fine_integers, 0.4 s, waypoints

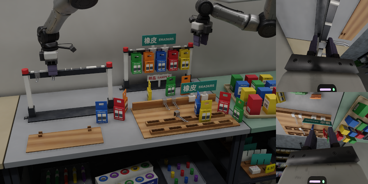R 322 -90 1158, 0 1 -100, 7 -100 -1, 36. L 479 616 1076, 0 0 -100, -97 23 0, 27. Base. Camera -835 868 1583, 80 -42 -43, -46 -89 0
32167,-8992,115751,-31331,-1167,-77,3630,47888,61615,107641,-19433,24656,-1,2733,0,0,0

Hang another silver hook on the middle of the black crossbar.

32194,-8972,115751,-31330,-1169,-77,3630,47864,61575,108742,-19431,24666,4,3136,0,7,0
